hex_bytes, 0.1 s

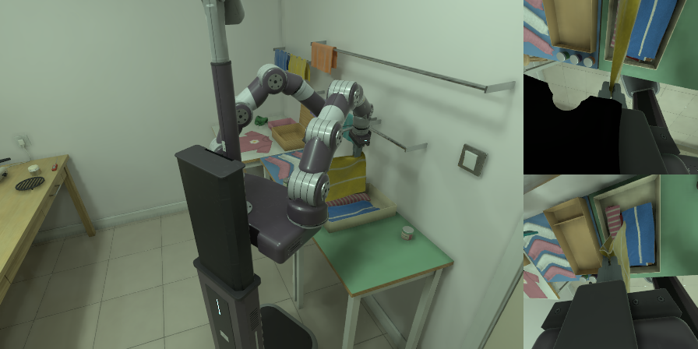R 384 629 1218, 4 97 23, 23 22 -95, 3. L 217 628 1172, -6 98 19, 24 20 -95, 8. Base. Camera 927, -3 50 86, 100 6 0

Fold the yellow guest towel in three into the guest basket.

8307DE8197FE8097FEF748367DD81B800800800EF1800800800
